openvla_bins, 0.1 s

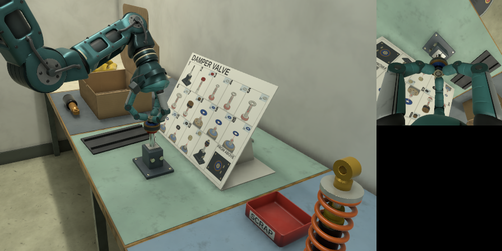R -101 -14 859, -2 91 42, -69 -32 65, 19, tips 0 -19 136, 14 8 135, -16 9 136. Base. Camera 501, 3 -91 -42

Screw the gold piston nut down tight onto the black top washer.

128 128 128 128 128 128 38 128 127 127 128 128 128 128 128 128 128 128 128
